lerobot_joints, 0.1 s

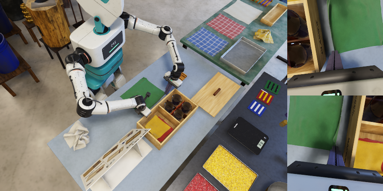R joints 93 41 -112 97 -81 58 -26, 471 -143 25, 0 25 -97, 98 -20 -5, 2. L joints 78 26 -89 72 93 -79 -58, 523 104 25, -10 -19 -98, -97 23 5, 2. Torso joints 373. Base. Camera 757 -686 1211, -26 48 -84, 85 53 4
{"right_j1.pos": 92.5, "right_j2.pos": 40.6, "right_j3.pos": -112.0, "right_j4.pos": 97.0, "right_j5.pos": -81.2, "right_j6.pos": 58.0, "right_j7.pos": -26.1, "right_grip.pos": 1, "left_j1.pos": 78.1, "left_j2.pos": 25.7, "left_j3.pos": -89.1, "left_j4.pos": 72.3, "left_j5.pos": 93.0, "left_j6.pos": -78.8, "left_j7.pos": -57.6, "left_grip.pos": 1, "t1.pos": 372.6, "forward.pos": 0.0, "left.pos": 0.0, "turn_left.pos": 0.0}

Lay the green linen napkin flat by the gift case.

{"right_j1.pos": 92.5, "right_j2.pos": 40.7, "right_j3.pos": -112.0, "right_j4.pos": 96.8, "right_j5.pos": -81.1, "right_j6.pos": 58.1, "right_j7.pos": -26.5, "right_grip.pos": 1, "left_j1.pos": 78.1, "left_j2.pos": 25.5, "left_j3.pos": -89.0, "left_j4.pos": 71.9, "left_j5.pos": 93.0, "left_j6.pos": -78.8, "left_j7.pos": -57.8, "left_grip.pos": 0, "t1.pos": 372.6, "forward.pos": 0.0, "left.pos": 0.1, "turn_left.pos": 0.0}
